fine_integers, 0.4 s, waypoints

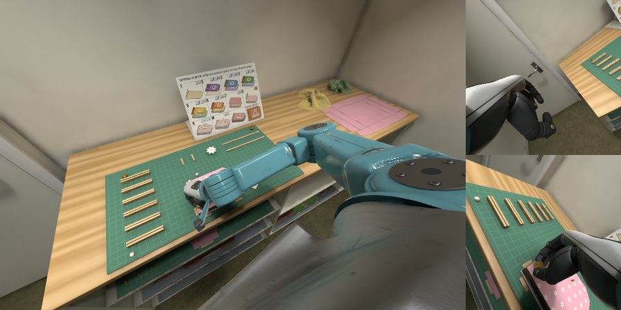R 392 -111 58, 0 1 -100, 97 24 0, 11, tips 15 33 124, 24 59 126, 6 59 125. L 362 417 407, 0 0 -100, -100 0 0, 13, tips 17 -27 107, 17 -67 108, 6 -44 74. Base. Head -37 47. Camera 122 -48 571, 54 -41 -73, -60 -80 0
39206,-11079,5800,-19359,-24671,-50,1127,1460,3287,12386,2366,5927,12558,613,5900,12500,36156,41694,40749,22219,-22181,6,1325,1706,-2693,10689,1731,-6684,10802,627,-4351,7398,0,0,0,-6441,8213

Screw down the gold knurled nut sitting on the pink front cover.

39246,-11088,5809,-25979,-17752,-68,0,1670,4678,11965,2273,5180,12272,582,5203,12196,36147,41716,40748,22156,-22205,22,1301,1698,-2700,10688,1817,-6653,10801,626,-4358,7415,2,-57,-1,-6435,8213
